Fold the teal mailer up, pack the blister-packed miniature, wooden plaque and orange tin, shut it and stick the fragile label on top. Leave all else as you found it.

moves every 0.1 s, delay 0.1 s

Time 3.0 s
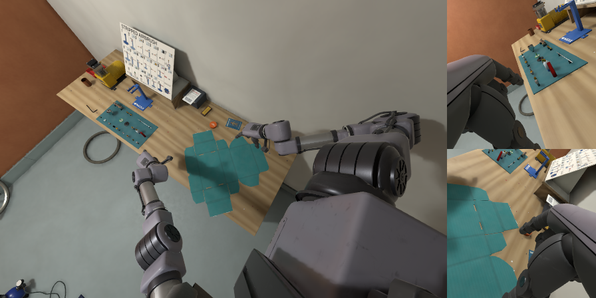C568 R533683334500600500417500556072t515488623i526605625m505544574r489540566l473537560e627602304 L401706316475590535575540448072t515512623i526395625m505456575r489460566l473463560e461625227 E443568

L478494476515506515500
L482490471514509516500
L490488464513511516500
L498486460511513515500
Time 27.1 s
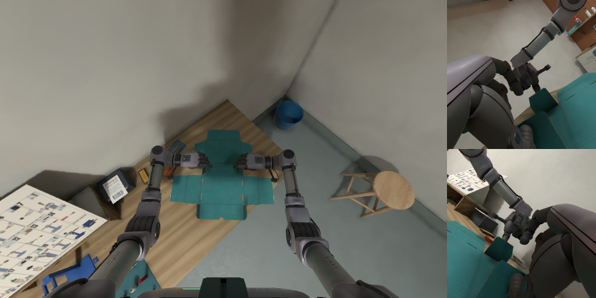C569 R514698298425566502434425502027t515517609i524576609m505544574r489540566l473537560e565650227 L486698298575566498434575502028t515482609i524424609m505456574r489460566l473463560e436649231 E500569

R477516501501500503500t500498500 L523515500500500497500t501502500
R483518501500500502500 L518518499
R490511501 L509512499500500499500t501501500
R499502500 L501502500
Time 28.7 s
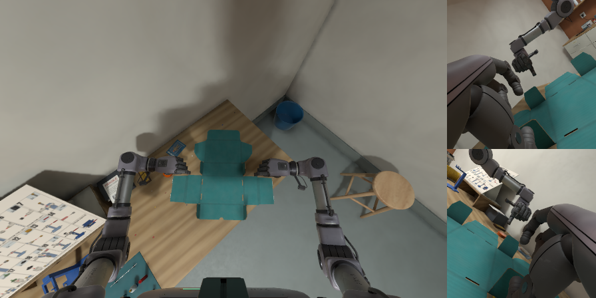C569 R548689282445583502417445502028t515516609i524576609m505544574r489540566l473537560e592646207 L451689285555583499417555502028t516483609i524424609m505456574r489460566l473463560e410646213 E500569

R526518476499500484500 L472518477500500517500
R524519478499500483500 L475518479500501516500
R523519479500500483500 L477519480501500517500
R521518479500500484500 L478518481501500516500
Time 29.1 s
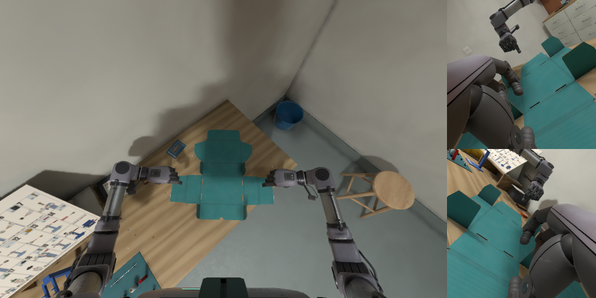C569 R558696274464593501407464503028t515516609i524576609m505544574r489540566l473537560e597644198 L441696277537593499407537502028t516483609i524424609m505456574r489460566l473463560e404644203 E500569

R513511486499500490500 L486512487500500510500
R504504496500500496500 L495504496500500504500
hold
L500500500
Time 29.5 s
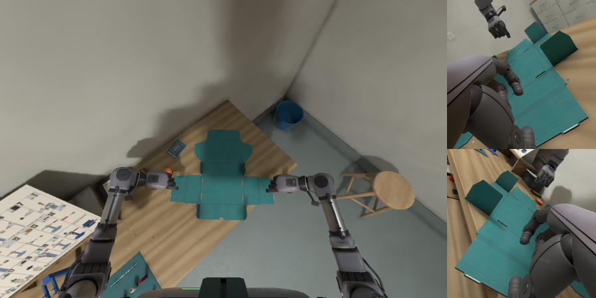C569 R562700271472596501404472503028t515516609i524576609m505544574r489540566l473537560e598643194 L437699274528596500404528502028t516483609i524424609m505456574r489460566l473463560e403643200 E500569

hold
hold
R500518500500500496500 L501518500500500504500
R499534500499500493500 L502534500500500507500
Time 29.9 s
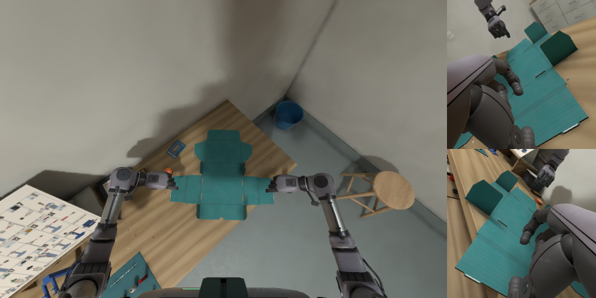C569 R562705270476597501403476503029t515516609i524576609m505544574r489540566l473537560e596644194 L437705274524597499403524502028t516483609i524424609m505456574r489460566l473463560e405644200 E500569

R497536500499500495500t500501500 L503536500500500505500
R497526501 L502526500
R498514500 L502515500500500501500
R499505499500500499500 L502505500
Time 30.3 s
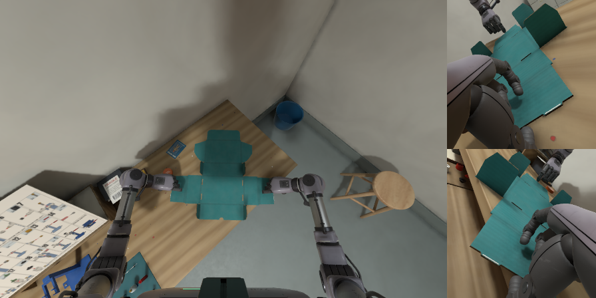C569 R561714270478598500402478503028t515517609i524576609m505544574r489540566l473537560e587648197 L437713274521598499402521502027t516482608i524424609m505456574r489460566l473463560e413648202 E500569

R496500500 L506502499
R492499500 L510502499t499501501
R494499500 L509502499
R498498500 L505501499
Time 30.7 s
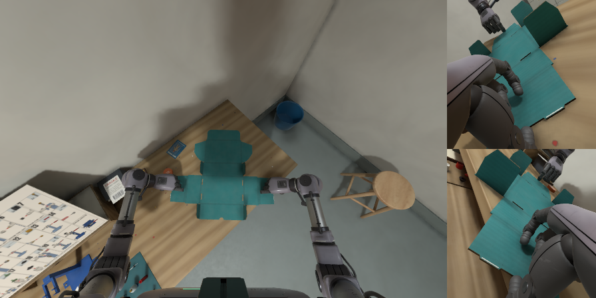C569 R559714271479598500402479503028t515516609i524576609m505544574r489540566l473537560e585649197 L439713274520598499402520502029t516484608i524424609m505456574r489460566l473463560e415649202 E500569

R500494500501500501500 L504497499500500498500t499500501
R500490500501500503500 L504492499500500495500
R499487500500500507500 L503487500500500492500
R497485500500500511500 L501484500500500489500t500498500
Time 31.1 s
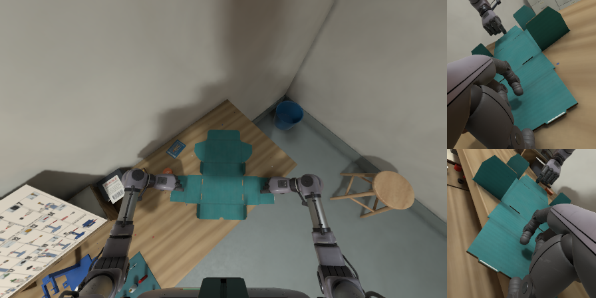C569 R558710271475597501403475503030t515515609i524576609m505544574r489540566l473537560e588648196 L440710274526597499403526502031t515485609i524424609m505456574r489460566l473463560e413648202 E500569

R497484500500500514500 L503483500500500486500
R496484500500500516500t500503499 L504484500499500484500t500497499
R495484500500500517500 L505484500499500483500t501496499
R493484500500500519500 L507483500499500481500t501495498
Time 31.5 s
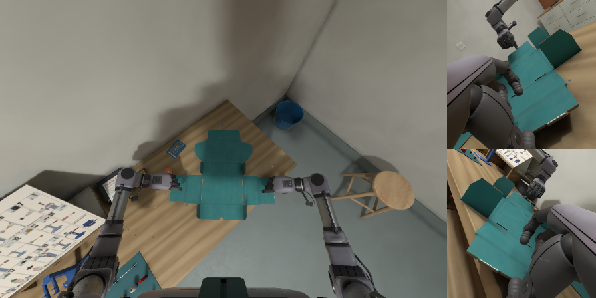C569 R556702271452588501412452503030t515515608i524576609m505544574r489540566l473537560e595645197 L442702274548588499412548502031t515486609i524424609m505456574r489460566l473463560e406645203 E500569

R492484500501500519500t500504499 L509483500500500481500t501495499
R489484500501500518500 L512484499500500481500t501495499
R485486500500500516500 L516486499499500483500
R481488501500500514500 L520488499499500486500t500498500
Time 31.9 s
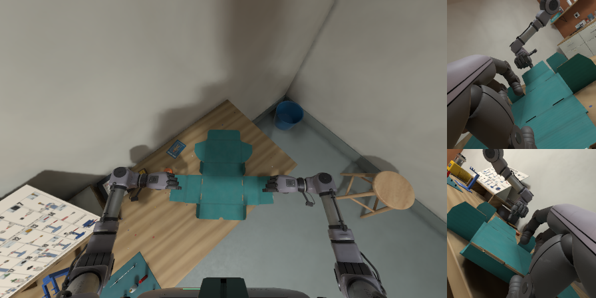C569 R550695271432574502426432502026t515518607i524576609m505544574r489540566l473537560e597644199 L448695273568573498427568502026t516481608i524424609m505456574r489460566l473463560e405644205 E500569

R478492501500500510500t500500501 L522491500500500491500t499501500
R475496501500500505500t500499501 L525496499500500495500t499502501
R473500500500500503500 L526499499500500497500
R478501501 L522501500
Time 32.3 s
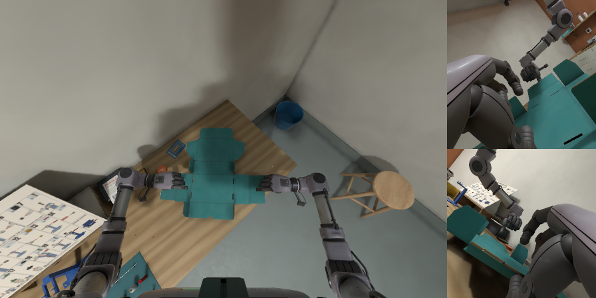C569 R539694271427568502432427502027t515517608i524576609m505544574r489540566l473537560e590647200 L459693273573568498432573502028t515483609i524424609m505456574r489460566l473463560e411647205 E500569

R499497500500500500500t500499500 L501497500500500500500t500501500
R521492500500500497500 L480492500500500503500
R528492499500500492500 L471491501500500508500
R526493499500500487500 L473493501500500513500
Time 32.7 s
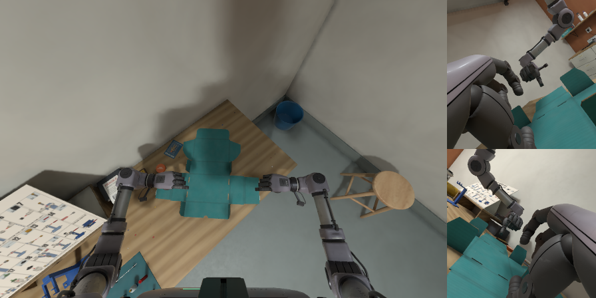C569 R546691271431572502428430502028t515517608i524576609m505544574r489540566l473537560e595645198 L453691273570572498428570502028t515483608i524424609m505456574r489460566l473463560e406645204 E500569

R519492499500500485500 L481492500500500515500
R512489500499500484500 L489489500500500516500
R503485499499500484500 L497485500501500516500
R497483500500500485500 L503483500501500515500
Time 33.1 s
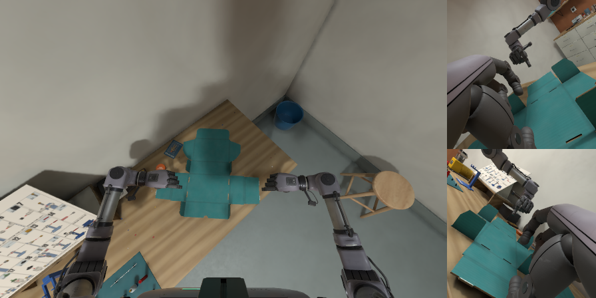C569 R552686271451587501413451502028t515517608i524576609m505544574r489540566l473537560e601641195 L447686274549587499413549502029t515483608i524424609m505456574r489460566l473463560e400641200 E500569

R496488500500500491500 L504488500500500509500
R498496500500500497500 L502496500500500503500
R500500500
R500500500
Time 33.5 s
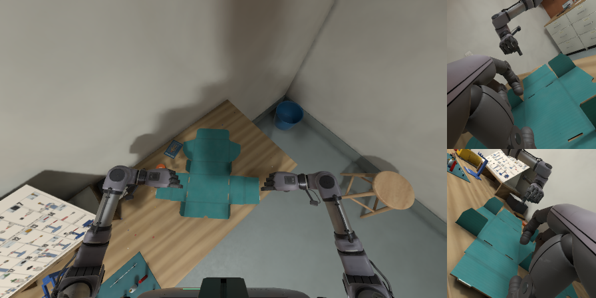C569 R551685271456590501410456502028t515517608i524576609m505544574r489540566l473537560e601641194 L447684273544590499410544502029t515483608i524424609m505456574r489460566l473463560e400641198 E500569

R497501501
R483508502500502499500
R466517502500505498500
R457521502500506498500
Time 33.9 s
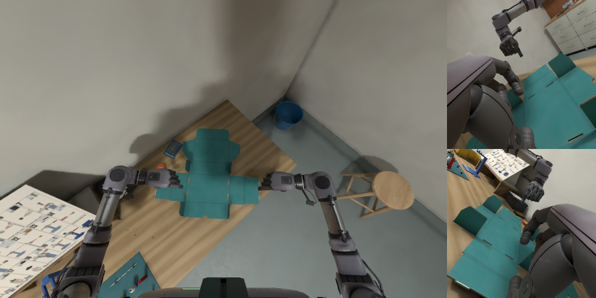C569 R544688271457590502410457505028t515517608i524576609m505544574r489540566l473537560e591646192 L447684273544590499410544502029t515483608i524424609m505456574r489460566l473463560e400641198 E500569

R457521503500506498500 L500503500
R459520503500506497500 L509518503500501502500
R458521502500505497500 L515534504500502504500
R461522503500505497500 L519541504500502504500
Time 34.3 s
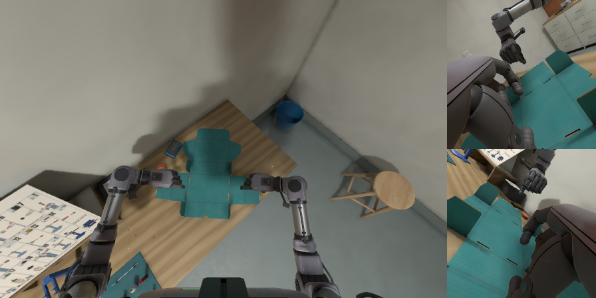C569 R526697272461592506409460513028t515517608i524576609m505544574r489540566l473537560e563653190 L450692274541591498409541503029t515483608i524424609m505456574r489460566l473463560e409646200 E500569

R465522503500505498500 L517541504500502504500
R476524502 L511536503501501503500
R490525500500501499500 L505529501501500502500
R499521500 L501522500
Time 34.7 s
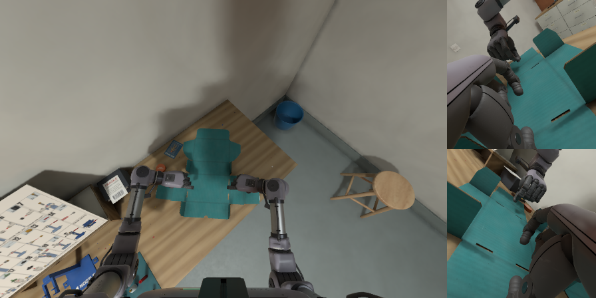C569 R516708273463593507409462517028t515517608i524576609m505544574r489540566l473537560e549653192 L455707275538592498408538505029t515483608i524424609m505456574r489460566l473463560e421651204 E500569

R500515500 L500516500
R501509500 L500509500
L500505500
R505505500 L505504500
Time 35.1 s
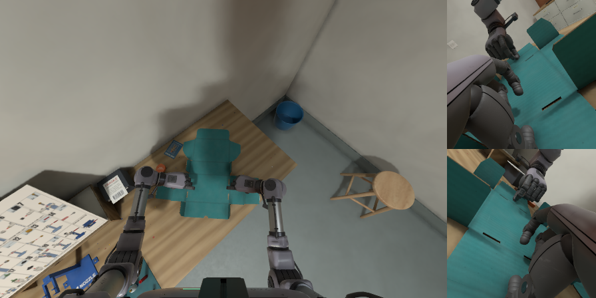C569 R516711274465593507409464518027t516517608i524576609m505544574r489540566l473537560e549653192 L455711276536593499407536505027t516482608i524424609m505456574r489460566l473463560e423651205 E500569

R510505503 L511504501
R518505506500498502500 L519504503499499498500
R525505509t497496500 L526504505499498497500
R529504510500498502500t496494500 L529504505500498497500t499500500
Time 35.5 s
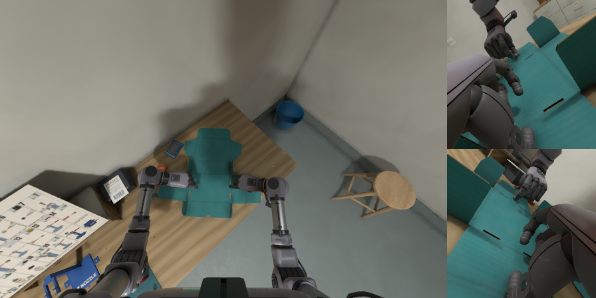C569 R521711276465593507408464517023t518522608i524576609m505544574r489540566l473537560e555654195 L461711277535593499407535503029t516484608i524424609m505456574r489460566l473463560e429652206 E500569

R529504509500497502500t496492500 L529504504
R528504508t496491501 L528504504500499497500
R528504508500498501500t497490501 L526504504499498497500
R523504506500498501500t498489501 L521504503
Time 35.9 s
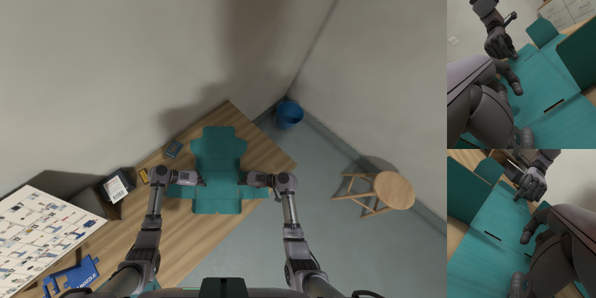C569 R532711280464593506408464515023t515522608i524576609m505544574r489540566l473537560e566654200 L471711280536593500407536501029t515484608i524424609m505456574r489460566l473463560e438654207 E500569

R518504504t498488501 L516504502
R511504501t498488500 L509504500
R508505499500499501500t499488500 L504502498
Rt499488499 L500491498500499498500
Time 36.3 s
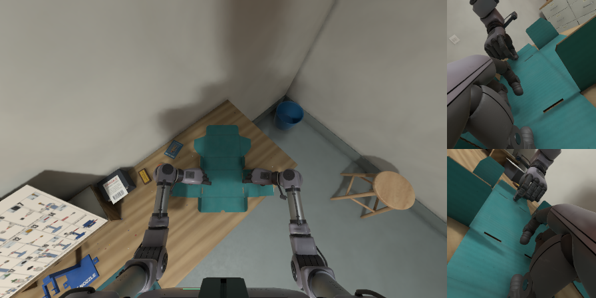C569 R535711282464593506408464514026t514519609i524576609m505544574r489540566l473537560e569653202 L475711281536593500407536501028t514482608i524424609m505456574r489460566l473463560e442654207 E500569

R504506498 L496479498t501501500
Rt500490499 L482476499500500500500
R502506497 L467483499500501502500
L459488500500500503500
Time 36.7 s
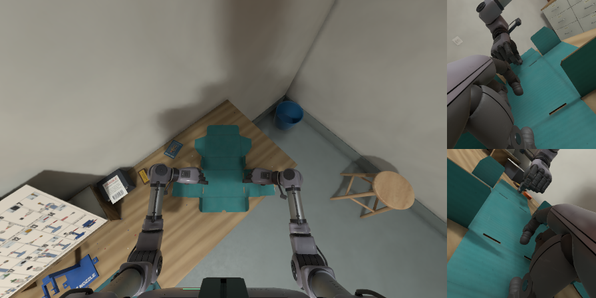C569 R536711282464593506408464513029t514516609i524576609m505544574r489540566l473537560e569653203 L467703281535594500406535501029t515483608i524424609m505456574r489460566l473463560e434653205 E500569

Rt501491498 L458492500499500504500
Rt501492498 L458494499499500504500
L458495499500500503500
L458497499500500503500
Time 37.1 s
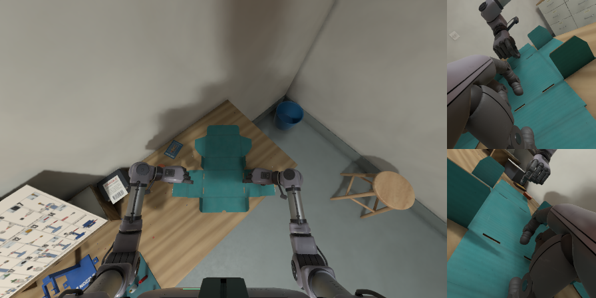C569 R536711282464593506408464513029t515515609i524576609m505544574r489540566l473537560e569653203 L447700281529596500404529500029t515483608i524424609m505456574r489460566l473463560e416649205 E500569

L462499499
Rt501493497 L477500500500500501500
hold
Rt502494497 L501501499
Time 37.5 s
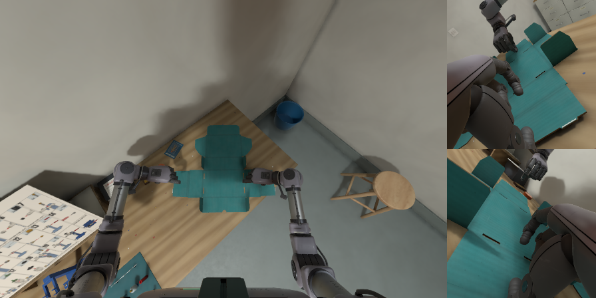C569 R536711282464593506408464513030t515515609i524576609m505544574r489540566l473537560e569653203 L438699281528596500404528500029t515483608i524424609m505456574r489460566l473463560e408645205 E500569

Rt502494497
L501503499500500501500
Rt502495497 L503516498500499504500
Rt502496498 L504528497500499506500
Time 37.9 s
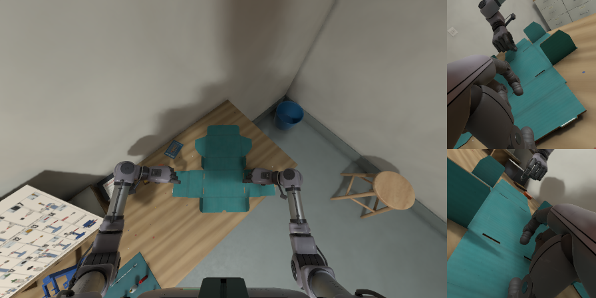C569 R536711282465593506407464513030t515515608i524576609m505544574r489540566l473537560e569653203 L439704281524597500403524499029t515483608i524424609m505456574r489460566l473463560e410646205 E500569

L505530496500499505500
Rt502496498 L504523498
L502513499
Rt502497498 L502504499
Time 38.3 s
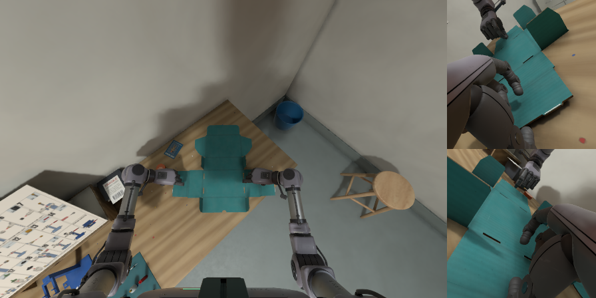C569 R536711282465593506407464513029t515515608i524576609m505544574r489540566l473537560e569653203 L440712280522598500402522499029t515483608i524424609m505456574r489460566l473463560e416649206 E500569

L505501499
L510501499
L508500499
L503499499
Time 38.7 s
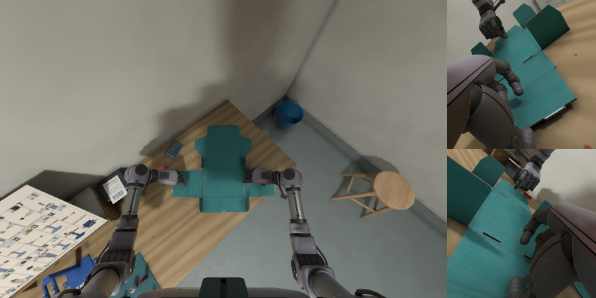C569 R536711282465593506407464513029t516516608i524576609m505544574r489540566l473537560e569653203 L442712280521598500402521499029t515484608i524424609m505456574r489460566l473463560e418650206 E500569

L501495499500500496500
Rt501497499 L502490499500500491500t500499500
L502486499500500487500
L503485499500500485500
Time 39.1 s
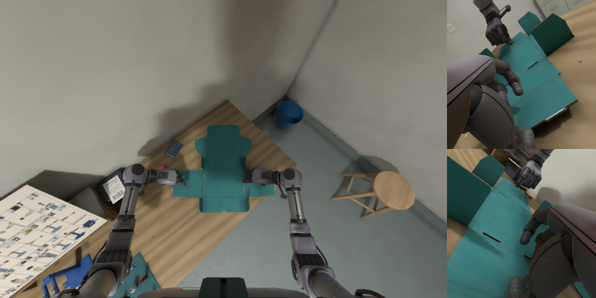C569 R536711282465594506407465513029t515516608i524576609m505544574r489540566l473537560e569653203 L443708280532595501405532499030t515484608i524424609m505456574r489460566l473463560e414648206 E500569

L504484499500500483500t500498500
L505484499500500482500
Rt502498499 L507484499500500481500
L510485500500500481500
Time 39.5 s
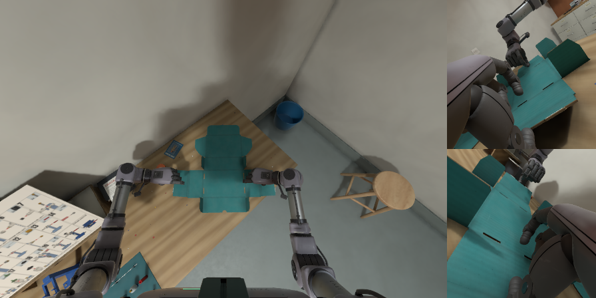C569 R536711282465594506407465513029t515516608i524576609m505544574r489540566l473537560e569653203 L446699280557582501418557499030t515484608i524424609m505456574r489460566l473463560e408645208 E500569

L515485500500500482500t500497500
Rt502498500 L519487499500500484500
Rt502498500 L524492499500500489500
Rt502498500 L526496499500500494500
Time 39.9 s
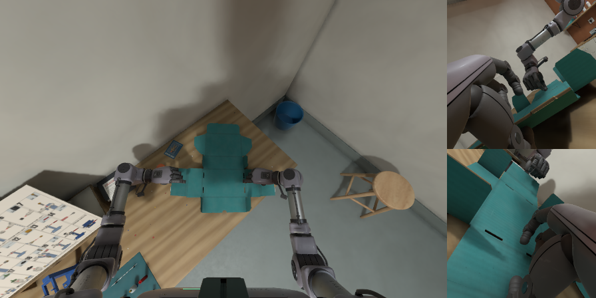C569 R536711282465594506407465513028t516516608i524576609m505544574r489540566l473537560e569653203 L455694280572569501431572499028t515482608i524424609m505456574r489460566l473463560e410646210 E500569

L528500500500500497500
L523501499
L503497499
L481492499500500503500
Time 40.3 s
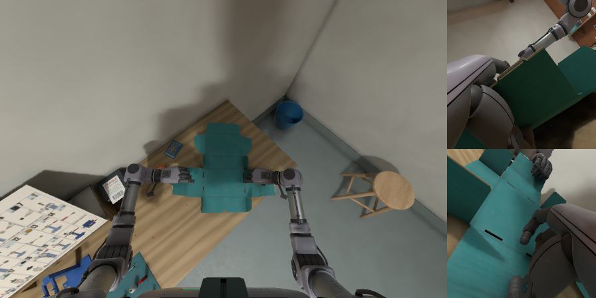C569 R536711282465593506407465513027t516517608i524576609m505544574r489540566l473537560e569653203 L460693280573568501432573499028t515483608i524424609m505456574r489460566l473462560e414648209 E500569

L471491499500500508500
Rt501497501 L470492499499500513500
Rt501497501 L479492498499500516500t501500500
L489489499499500516500
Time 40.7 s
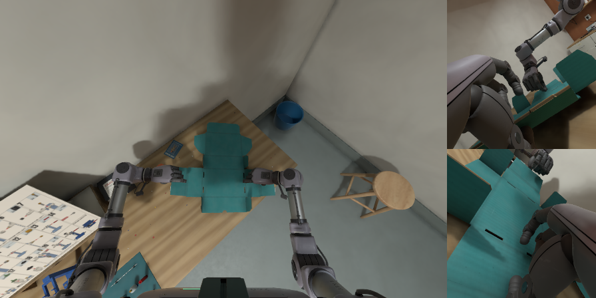C569 R536711282465593506407464513028t516517608i524576609m505544574r489540566l473537560e569653203 L450689280559581501419559500027t516482609i524424609m505456574r489460567l473463560e406644206 E500569

L498486499500499516500t501501499
Rt501497501 L502484499500500515500
L503488499500500509500
L501496500500500503500
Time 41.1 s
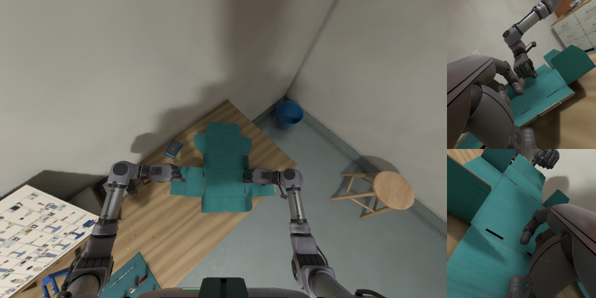C569 R536711282465593506407464513027t516518608i524576609m505544574r489540566l473537560e569653203 L449684280545590501410545499028t516483608i524424609m505456574r489460567l473463560e404644203 E500569

Rt501496501 L500500499t499500500
hold
L500500499500500499500
L500503499500500494500
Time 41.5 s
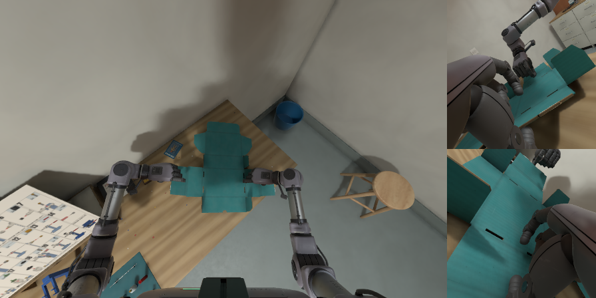C569 R536711282465593506407464513027t516517608i524576609m505544574r489540566l473537560e569653203 L450684280545589501411545499029t516483608i524424609m505456574r489460567l473463560e404644203 E500569

Rt501496501 L501506500500500488500
L501507500500500485500t500500501
L502507499500500485500
L502507499500500486500
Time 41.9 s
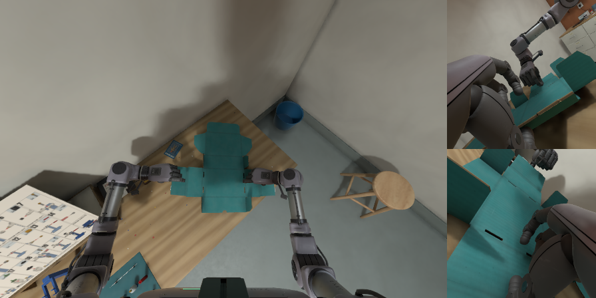C569 R536711282465593506407464513028t516517608i524576609m505544574r489540566l473537560e569653203 L451687280561579501421561499029t515484609i524424609m505456574r489460567l473463560e404644205 E500569

L502506499500500486500t500499500
Rt501496501 L501504499500500491500
L501502499
hold
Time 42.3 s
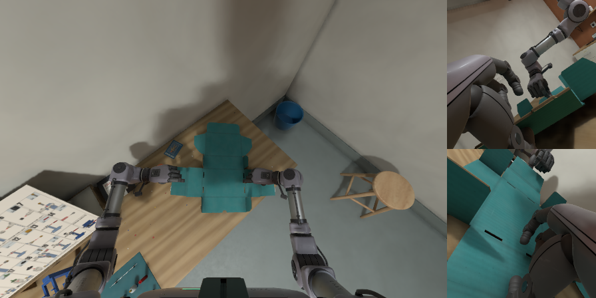C569 R536711282465593506407464513028t516517608i524576609m505544574r489540566l473537560e569653203 L452688280571570501430571499029t515484609i524424609m505456574r489460567l473463560e406644208 E500569

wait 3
L500501499t500498499
L500501498
hold
Lt500498500
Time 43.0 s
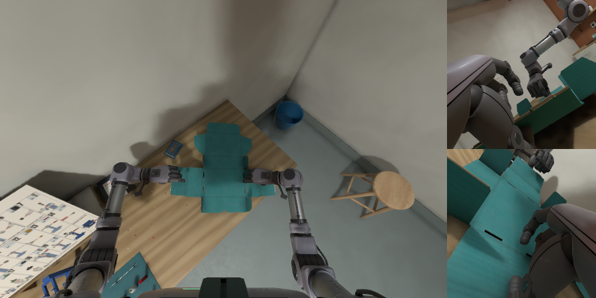C569 R536711282465593506407464513028t516517608i524576609m505544574r489540566l473537560e569653203 L452688280571571501429571499028t515482608i524424609m505456574r489460567l473463560e406644208 E500569

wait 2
Rt500496501 Lt500501501i500499502m500500501
Lt500505508i500493510m500500512r500501504l500500501
Lt500515514i501482515m500489533r500499524l501502514
Lt500524514i502477512m500459547r499473550l499490538
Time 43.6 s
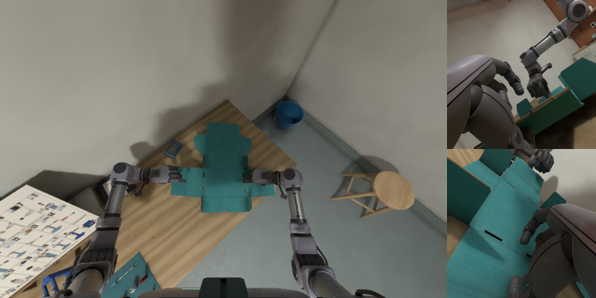C569 R536711282465593506407464513028t515517609i524576609m505544574r489540566l473537560e569653203 L452688280571571501429571499046t515492619i524410623m505453597r489461582l474465568e406644208 E500569

Lt500524507i502482505m500445538r496446549l492458547
Lm500455518r495437529l487437529
Li500495499m500476502l490450507
Lt501502499m500487499r499484499
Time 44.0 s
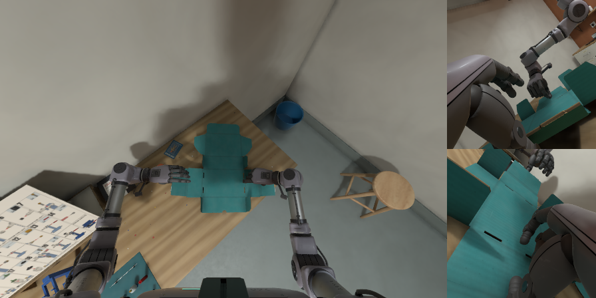C569 R536711282465593506407464513028t515517609i524576609m505544574r489540566l473537560e569653203 L452688280571571501429571499096t515512623i526396625m505401626r484400623l462408608e406644208 E500569

Rt501497501 Lr499494499l498490496
Lt500497501i499507501m500505500r500502499l500501501
Lt500493502i499508501m500505500r500503499
Lt500494502i499507501m500505500
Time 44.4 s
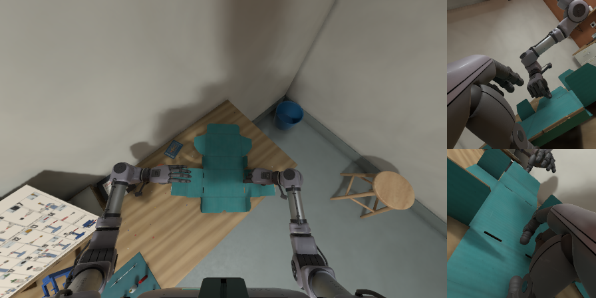C569 R536711282465593506407465513028t515517609i524576609m505544574r489540566l473537560e569653203 L452688280571571501429571499096t515511623i525401625m505400625r484398622l462404606e406644208 E500569

Lt500496501i500501500r500505500
Lt500489502i500503501m500503500r501507500l501502501
Rt501497500 Lt500477503i499509501m500506500
Lt501466502i499516502m500509501
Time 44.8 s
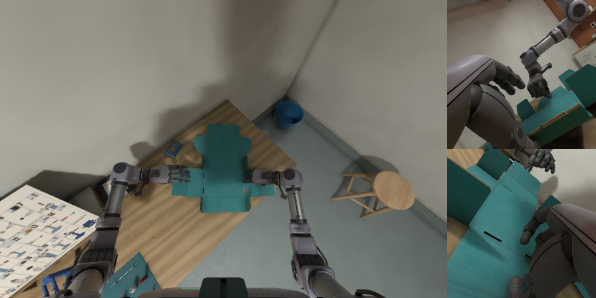C569 R536711282465593506407465513028t515517609i524576609m505544574r489540566l473537560e569653203 L452688280571571501429571499080t515499626i525406626m505403625r485405621l462406607e406644208 E500569

Lt501472500i499513501m500507500
L499501499t501485499i500507500m500503500
L498502499t500493499i500503500m500501500
Rt502496500 L497502499t500499500i501500500
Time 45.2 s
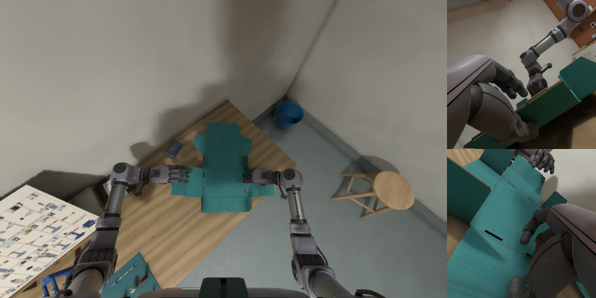C569 R536711282465593506407464513028t515517608i524576609m505544574r489540566l473537560e569653203 L451689280571571501429571499045t516474626i524419627m505409626r485406621l462407607e406644208 E500569

L497501500t499509500i501496500r500502500l500502501
L497501500t499511499i500500499m500508500r501511500l502510502
L497502499t499515498i500498498m500506500r501509500l502508502
L497502498t500508498i500502499m500508500r501509500l501506501
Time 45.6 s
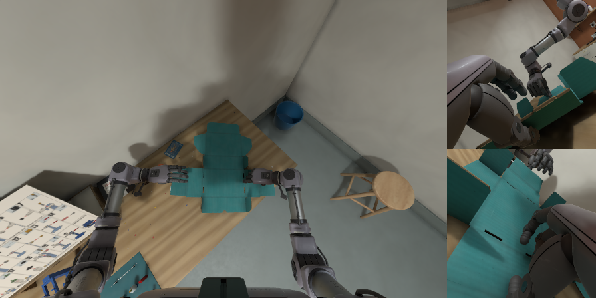C569 R536711282465593506407464513028t516517608i524576609m505544574r489540566l473537560e569653203 L450689280571571501429571499055t515487625i524417626m505416626r486415621l464415610e405644208 E500569

L497502499t500509498i500498499m500500499r500501500l500500499
L497502499t500502500i500500499m500500499r500502500l501502500
L497502499t500495500i500502500m500500499r500505500l501505500
L497502499t501484499i499507500m500504500r500504500
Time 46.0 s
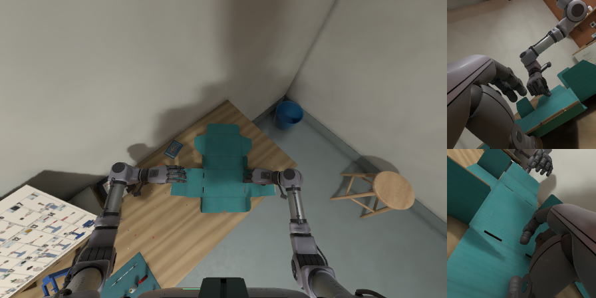C569 R536711282465593506407465513028t516516608i524576609m505544574r489540566l473537560e569653203 L449690280571571501429571499059t515490624i524417625m505416625r486418621l465418609e405644209 E500569

Rt501497500 L497502499t502472495i499513499m500507499r500504500l501504500
L497502499t502476495i499512498
L498502499t502480495i499510498m500506499
L498501499t500498500i500501500m500501500r500501500
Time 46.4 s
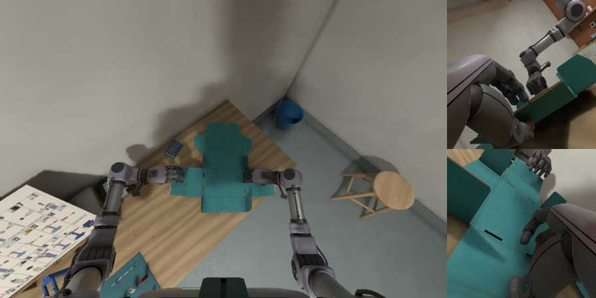C569 R536711282465593506407464513028t516517608i524576609m505544574r489540566l473537560e569653203 L447691280571571501429571499019t517462620i522432623m505424624r486422622l465421609e404644209 E500569

L497501499t498517505i500496502m500503502r500505500l501505500
L497502499t498516505i500497502m500501502r500503500l501503500
L497502499m500504501r500505500l501504500
L497502499i500504500m500505500r500505500l501504500
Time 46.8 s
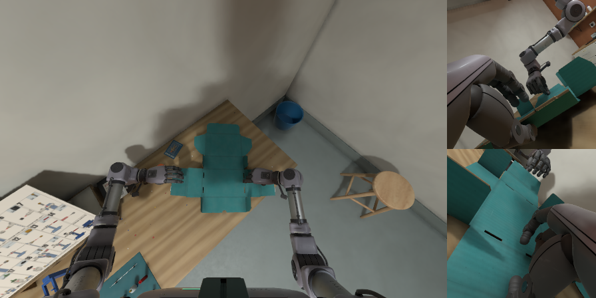C569 R536711282465593506407464513028t516517608i524576609m505544574r489540566l473537560e569653203 L446691280571571501429571499035t515478625i523429626m505427626r487426622l466426609e404643210 E500569

L497502499m500506500l501504500
Rt500497501 L497502499t500499500i499506500m500506500r500505500l501505500
L497502500m500506500r500505500l501505500
L497502500t501489498i500504499m500502499r501507500l501507500
